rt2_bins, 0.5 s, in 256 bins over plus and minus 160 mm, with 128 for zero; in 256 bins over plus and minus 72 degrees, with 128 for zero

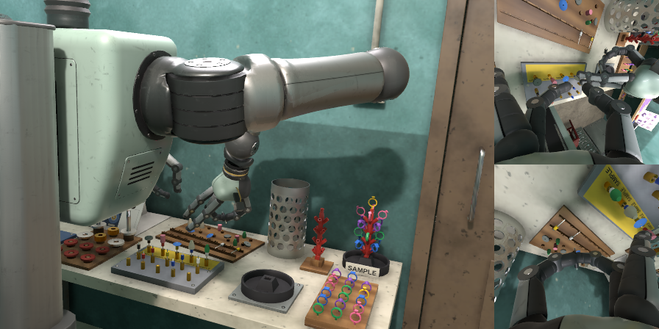R 479 -81 105, 28 27 -92, -66 75 2, 0, tips 0 -8 128, 23 91 138, 0 4 130, -23 90 138. L 433 47 175, 9 -53 -84, 6 -84 54, 16, tips 0 18 145, 23 -102 129, 0 -16 147, -23 -103 129. Base. Camera -531 -540 500, 91 36 -22, 38 -92 5

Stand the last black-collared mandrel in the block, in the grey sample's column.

0 112 158 143 145 108 182 255 128 128 128 128 128 128 128 128 128 128 128 128 139 113 120 117 126 114 223 128 128 128 128 128 128 128 128 128 128 128 128 128 128 128
